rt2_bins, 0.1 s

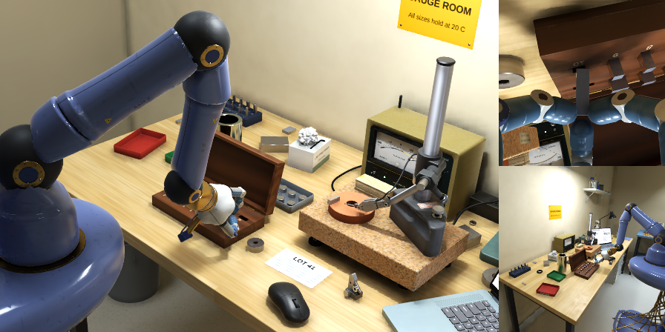R 526 -4 63, 72 18 -67, 33 75 56, 8, tips 0 -13 132, 12 7 133, -7 4 130. Base. Camera -435 -967 942, 63 60 -48, 70 -71 3

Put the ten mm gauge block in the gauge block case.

0 130 128 127 128 128 128 255 128 128 128 128 128 128 128 128 128 128 128 128
